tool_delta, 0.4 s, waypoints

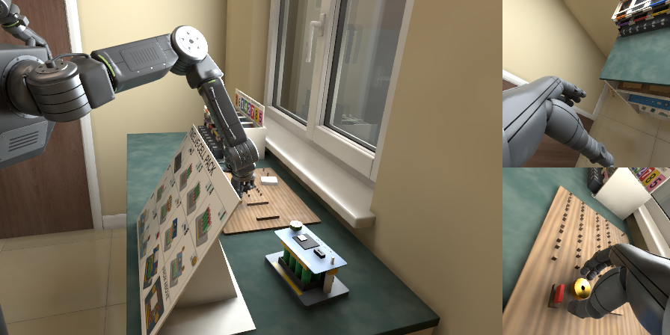R -13 476 921, 0 100 0, 7 0 100, 40, tips 13 13 105, 20 66 105, 5 66 105, -8 34 56, -18 33 50. L -676 152 1160, 0 100 0, -28 0 -96, 81, tips 13 10 103, 18 -89 104, 3 -90 105, -11 -90 102, -24 -88 86. Base. Camera 500, 2 38 93, 100 -6 0

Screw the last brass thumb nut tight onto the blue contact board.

R500500501500500500489t500506500i500495500m500495500l500500500 L500500500500500500500 B500500500
